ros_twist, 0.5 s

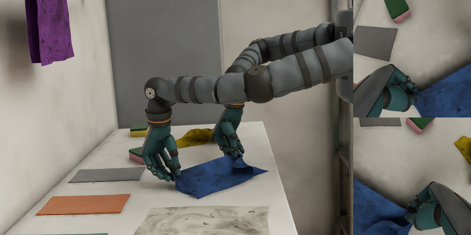R 396 -59 33, -27 42 -87, 62 -61 -49, 0, tips 16 39 124, 21 52 126, 3 49 125, -13 47 122, -27 49 109. L 539 79 34, -41 27 -87, -62 62 48, 0, tips 16 -42 124, 22 -53 126, 4 -51 125, -13 -47 121, -28 -49 109. Camera 380 1201 401, 13 -97 -19, -99 -11 -8

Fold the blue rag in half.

right_twist: {linear: {x: -0.027, y: 0.027, z: 0.069}, angular: {x: -0.05, y: -0.07, z: 0.00}}
right_gripper: {position: 0.000}
right_thumb: {thumb_x: -0.002, thumb_y: -0.015, thumb_z: 0.010}
right_index: {index_x: 0.000, index_y: 0.008, index_z: 0.005}
right_middle: {middle_x: -0.001, middle_y: 0.004, middle_z: 0.003}
right_ring: {ring_x: 0.000, ring_y: 0.000, ring_z: 0.000}
right_little: {little_x: 0.000, little_y: 0.000, little_z: 0.000}
left_twist: {linear: {x: -0.035, y: 0.025, z: 0.069}, angular: {x: -0.05, y: -0.03, z: 0.02}}
left_gripper: {position: 0.000}
left_thumb: {thumb_x: -0.002, thumb_y: 0.013, thumb_z: 0.008}
left_index: {index_x: 0.000, index_y: -0.008, index_z: 0.004}
left_middle: {middle_x: -0.001, middle_y: -0.003, middle_z: 0.002}
left_ring: {ring_x: 0.000, ring_y: 0.000, ring_z: 0.000}
left_little: {little_x: 0.000, little_y: 0.000, little_z: 0.000}
